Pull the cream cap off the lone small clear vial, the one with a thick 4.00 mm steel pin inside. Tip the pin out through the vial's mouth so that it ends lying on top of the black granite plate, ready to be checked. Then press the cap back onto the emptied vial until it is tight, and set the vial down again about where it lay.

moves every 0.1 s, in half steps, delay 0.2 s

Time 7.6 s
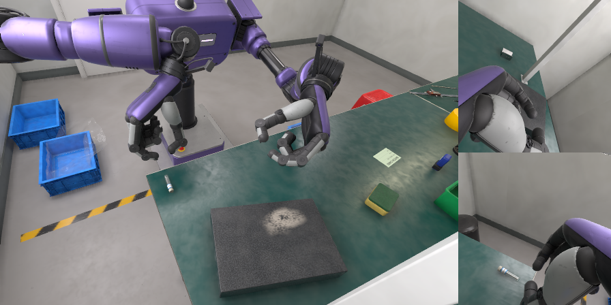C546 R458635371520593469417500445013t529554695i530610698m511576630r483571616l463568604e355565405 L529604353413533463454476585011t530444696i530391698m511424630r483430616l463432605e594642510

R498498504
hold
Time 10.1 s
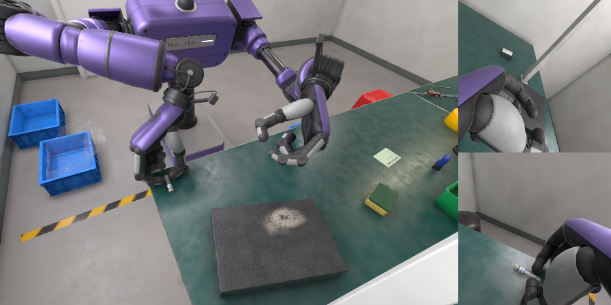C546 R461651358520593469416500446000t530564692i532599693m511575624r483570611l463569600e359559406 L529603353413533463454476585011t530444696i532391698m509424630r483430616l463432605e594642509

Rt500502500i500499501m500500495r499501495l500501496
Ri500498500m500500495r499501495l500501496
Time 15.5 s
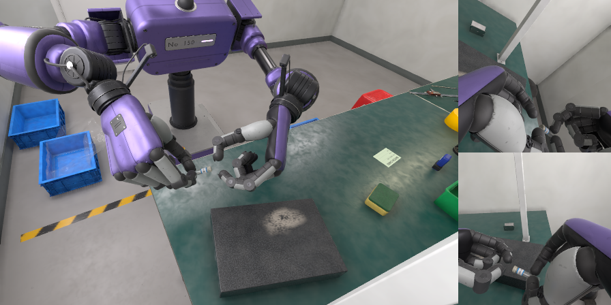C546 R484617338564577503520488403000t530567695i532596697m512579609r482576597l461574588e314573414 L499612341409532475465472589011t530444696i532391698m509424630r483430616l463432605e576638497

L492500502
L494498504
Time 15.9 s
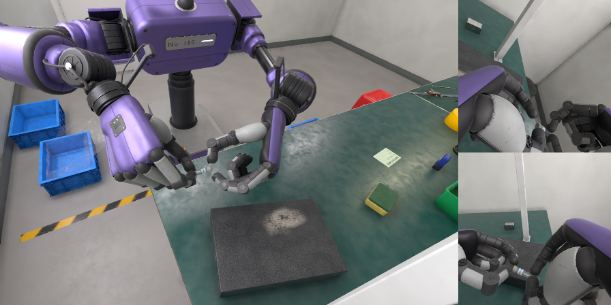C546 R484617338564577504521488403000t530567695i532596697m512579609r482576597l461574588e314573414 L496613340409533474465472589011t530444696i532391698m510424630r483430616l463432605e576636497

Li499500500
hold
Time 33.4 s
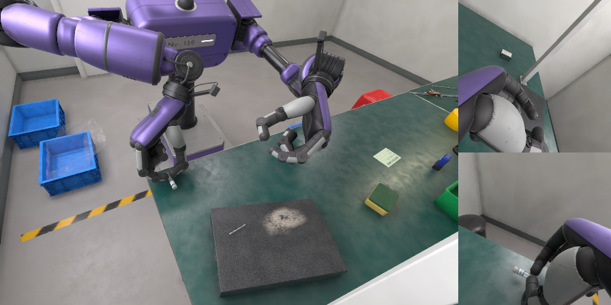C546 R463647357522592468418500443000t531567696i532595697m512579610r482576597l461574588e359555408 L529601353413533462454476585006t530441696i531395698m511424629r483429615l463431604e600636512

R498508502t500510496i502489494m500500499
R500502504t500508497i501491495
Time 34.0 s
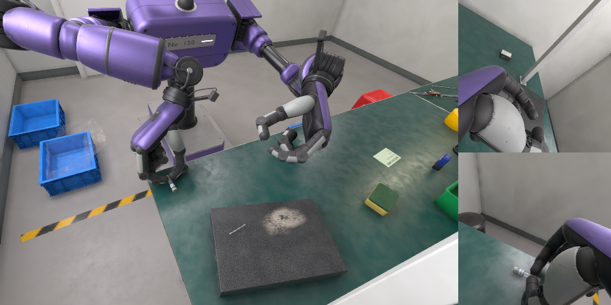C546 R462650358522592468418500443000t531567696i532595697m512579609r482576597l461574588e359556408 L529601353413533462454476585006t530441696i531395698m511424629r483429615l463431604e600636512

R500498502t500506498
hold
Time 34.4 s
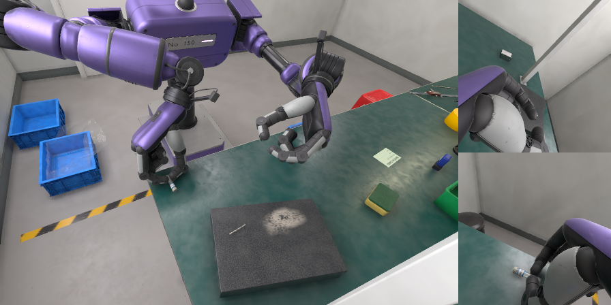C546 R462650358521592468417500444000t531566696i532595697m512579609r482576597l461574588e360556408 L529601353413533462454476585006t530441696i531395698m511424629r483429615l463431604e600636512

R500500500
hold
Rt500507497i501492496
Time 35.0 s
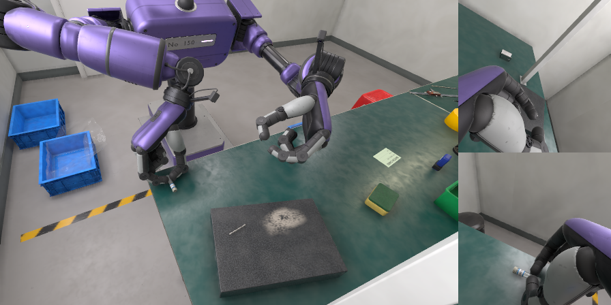C546 R463650358521592468417500444000t531566696i532595697m512579609r482576597l461574588e360556408 L529601353413533462454476585006t530441696i531395698m511424629r483429615l463431604e600636512

Rt500506498i501494497
Rt499500500i499500500l500500501
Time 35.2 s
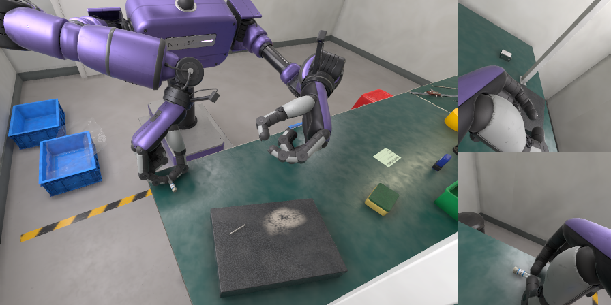C546 R463650358521592468417500444000t531567696i532595697m512579609r482576597l461574588e360556408 L529601353413533462454476585006t530441696i531395698m511424629r483429615l463431604e600636512

Rt500498500i499502500l500500501
Rt500497500i500503500l501500500
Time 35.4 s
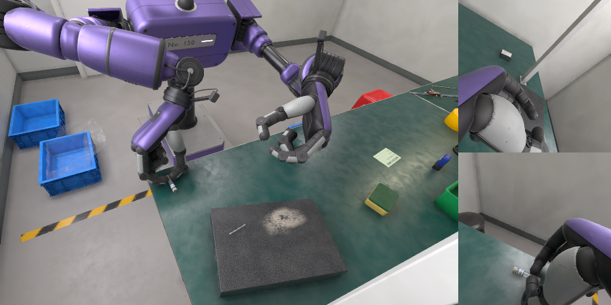C546 R463650358521592468417500444000t531567696i532595697m512579609r482576597l461574588e360556408 L529601353413533462454476585006t530441696i531395698m511424629r483429615l463431604e600636512

Rt500496500i499504500l501500500
Rt500492500i499508500m500499503r500499503l501499502
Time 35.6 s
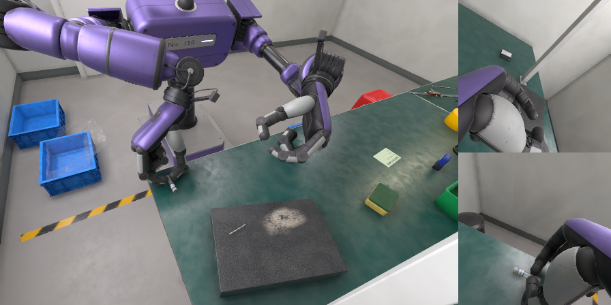C546 R463650358521592468417500444000t531565696i532596697m512579609r482576597l460574589e360556408 L529601353413533462454476585006t530441696i531395698m511424629r483429615l463431604e600636512

Rt500493500i499508501m499499510r501494506l502496508
Rt499495500i499506501m499499510r500498508l502495508
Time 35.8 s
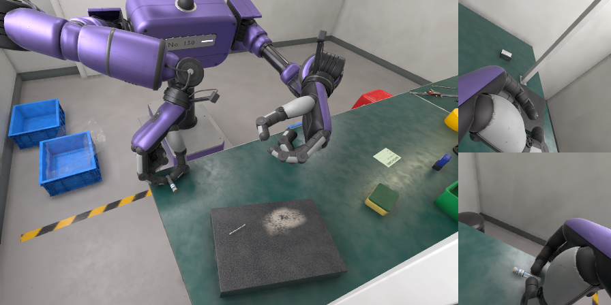C546 R463651358521592468417500444000t530562696i531599697m512579610r482576597l461574589e360556407 L529601353413533462454476585006t530441696i531395698m511424629r483429615l463431604e600636512

Rm500499507r500499505l501499506
Ri500501500m500500504r499502508l500500505
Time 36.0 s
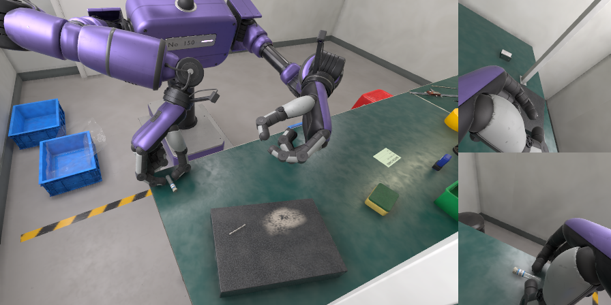C546 R463651358521592468417500444008t530557696i530606697m511578617r483571602l462570594e360556407 L529601353413533462454476586006t530441696i531395698m511424629r483429615l463431604e600636512

Rm500500504l500501505
Rm500500504r499501505l501500503
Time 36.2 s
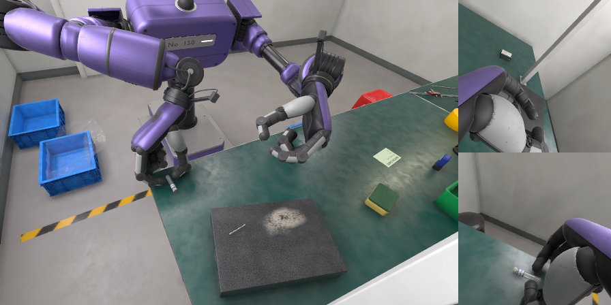C546 R463651358521592468417500444010t530556696i530607698m511577620r483572606l462570598e360556407 L529601353413533462454476585006t530441696i531395698m511424629r483429615l463431604e600636512

R498496502m500500504r500499503l501500502
R498492502m500500504l501499502
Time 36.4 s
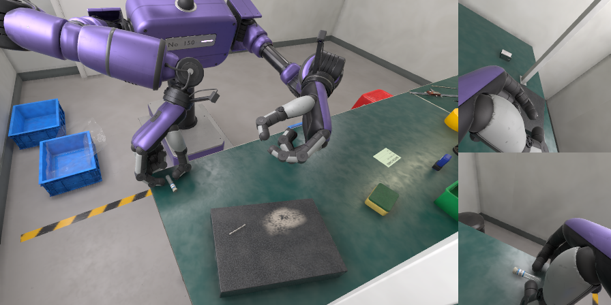C546 R463651358521592468417500444010t529556696i530608698m511577623r482573611l462570601e360556407 L529601353413533462454476586006t530441696i531395698m511424629r483429615l463431604e600636512

R500484502m500500504r500499502
R500474502m500500503r500499502l501499502
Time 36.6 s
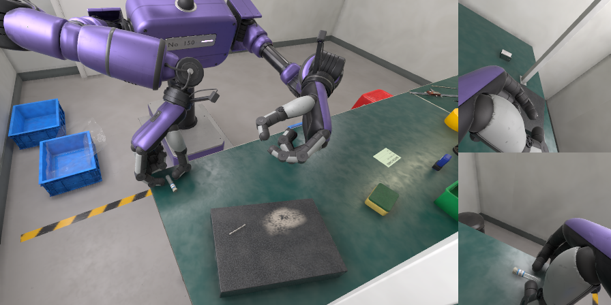C546 R462650358521592468417500444010t529556696i530608698m511577625r482572613l462569602e360556407 L529601353413533462454476585006t530441696i531395698m511424629r483429615l463431604e600636512

R498462506m500500503r500499502
R493448510r500499501e504484506
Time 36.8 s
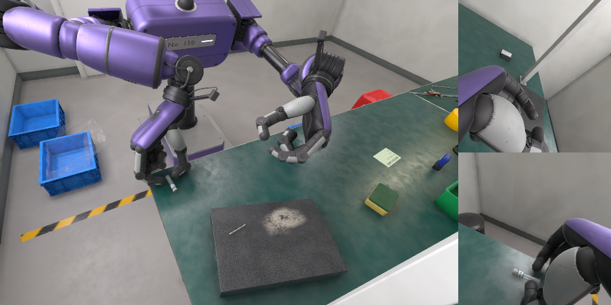C546 R463649358522592468418500443010t529556696i530608698m511576628r482572614l462569603e359556408 L529601353413533462454476586006t530441696i531395698m511424629r483429615l463431604e600636512

R491434514
R489422517
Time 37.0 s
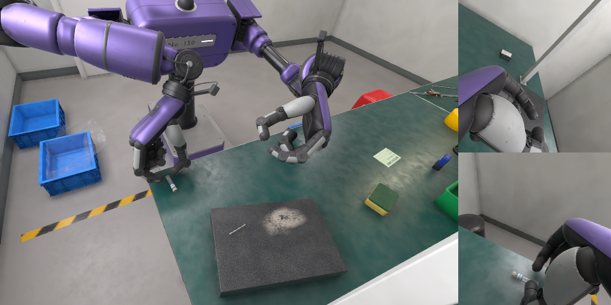C546 R462644358522592468418500443010t529556696i530608698m511576630r482571616l463568605e359555408 L529601353413533462454476586006t530441696i531395698m511424629r483429615l463431604e600636512

R487422519e497478512
R487422517e499478512
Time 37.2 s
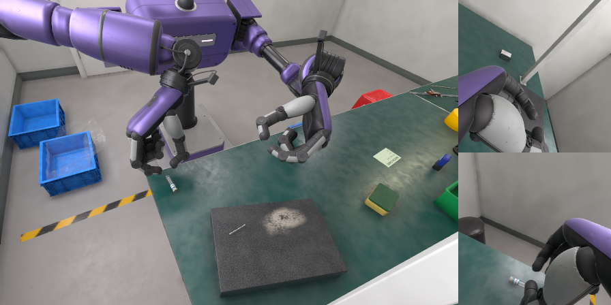C546 R461636360522592468418500443010t529556696i530608698m511576630r482571616l463568605e357551410 L529601353413532462454476586006t530441696i531395698m511424629r483429615l463431604e600635512

R491434516e504484508
R493452512e508490504
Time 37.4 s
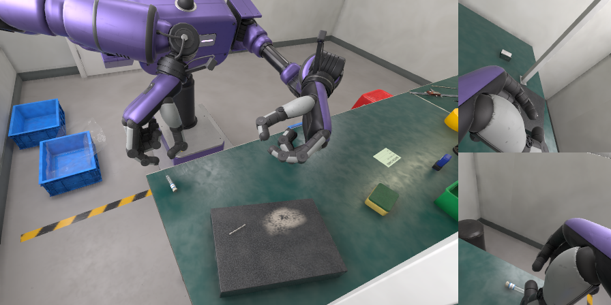C546 R460628362522592468418500443010t529556696i530608698m511576630r482571616l463568605e355547412 L529601353413533463454476586006t530441696i531395698m511424629r483429615l463431604e600635512

R496474506
R498490502
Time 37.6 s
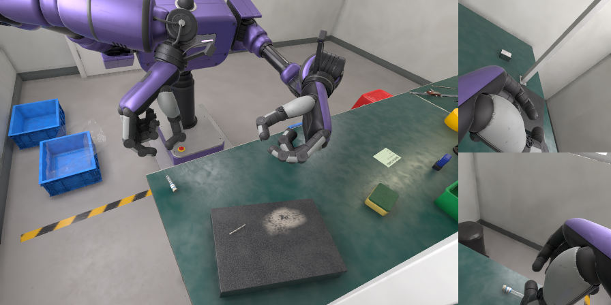C546 R459621363522592468418500443010t529556696i530608698m511576630r482571616l463568605e353544414 L529601353413532463454476586006t530441696i531395698m511424629r483429615l463431604e600636512

hold
R500498502
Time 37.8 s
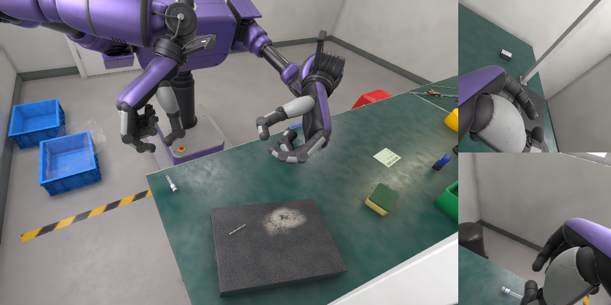C546 R459619363522592468418500443010t529556696i530608698m511576630r482571616l463568605e353543415 L529601353413533462454476585006t530441696i531395698m511424629r483429615l463431604e600636512

hold
hold
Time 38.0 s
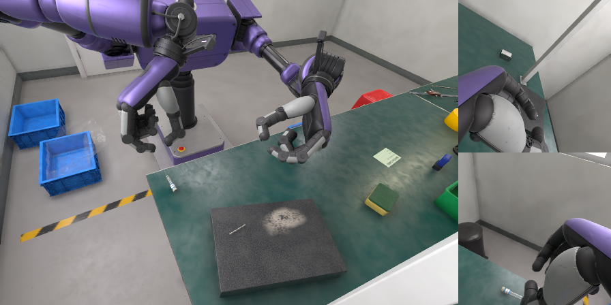C546 R459619363522592468418500443010t529556696i530608698m511576630r482571616l463568605e353543415 L529601353413532462454476586006t530441696i531395698m511424629r483429615l463431604e600636512

hold
hold
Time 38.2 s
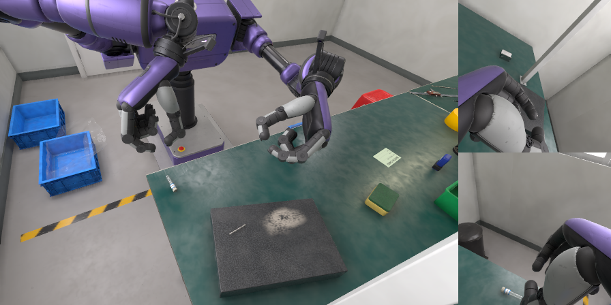C546 R459619363521592468417500444010t529556696i530608698m511576630r482571616l463568605e353543415 L529601353413533462454476585006t530441696i531395698m511424629r483429615l463431604e600636512

hold
hold
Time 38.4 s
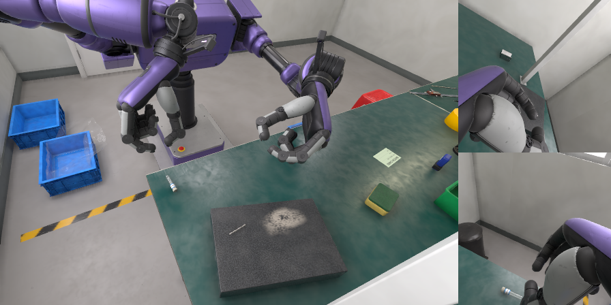C546 R459619363521592468417500444010t529556696i530608698m511576630r482571616l463568605e353543415 L529601353413533462454476585006t530441696i531395698m511424629r483429615l463431604e600636512

hold
hold
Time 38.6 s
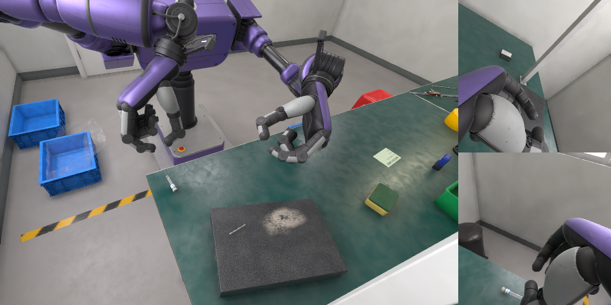C546 R459619363521592468417500444010t529556696i530608698m511576630r482571616l463568605e353543415 L529601353413533462454476586006t530441696i531395698m511424629r483429615l463431604e600636512

hold
hold
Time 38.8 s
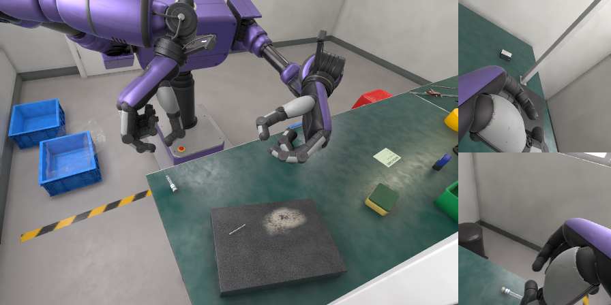C546 R459619363521592468417500444010t529556696i530608698m511576630r482571616l463568605e353543415 L529601353413533462454476585006t530441696i531395698m511424629r483429615l463431604e600636512

done
